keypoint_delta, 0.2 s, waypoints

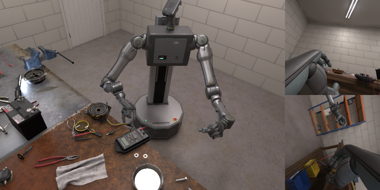R -64 1009 861, -12 77 -63, 90 -19 -40, 30, tips 18 32 148, 28 79 149, 8 80 149, -12 48 79, -25 47 70. L 396 934 734, -94 25 -23, 3 73 68, 38, tips 18 -17 138, 17 -95 139, 8 -52 88, -12 -48 78, -26 -47 71. Camera 1843, 3 66 75, 100 -4 0

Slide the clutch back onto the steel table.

R500499501495501501503499497t500500500i500500500m500501500r500500500l500500500 L500500500500497497500503504t500500500i500500500m500500500r500501499l500500500
